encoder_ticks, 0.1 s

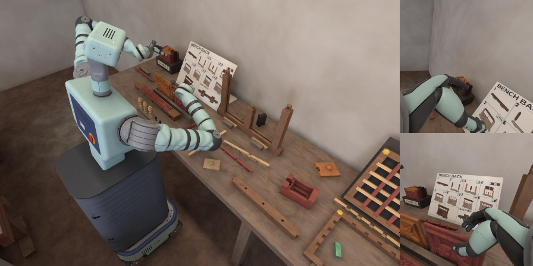R joints 63 31 -53 112 52 -77 120, 501 74 179, 1 67 -74, 100 -1 0, 34, tips 13 16 104, 20 63 105, 5 63 105. L joints 124 88 -125 129 52 -85 -152, 561 340 301, 84 -23 -50, -26 -96 0, 70, tips 13 2 104, 20 -80 105, 6 -80 105. Torso joints 214. Base. Camera -162 -812 1001, 46 52 -72, 75 -66 0
2761,2406,1445,3318,2635,1174,3417,34,13,16,104,20,63,105,5,63,105,3460,3050,630,3513,2636,1084,319,70,13,2,104,20,-80,105,6,-80,105,214,0,0,2048

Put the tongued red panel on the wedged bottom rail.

2754,2369,1427,3279,2596,1198,3404,28,13,18,104,20,60,105,5,60,105,3460,3050,630,3512,2635,1085,319,70,13,2,104,20,-80,105,6,-81,105,214,0,0,2048
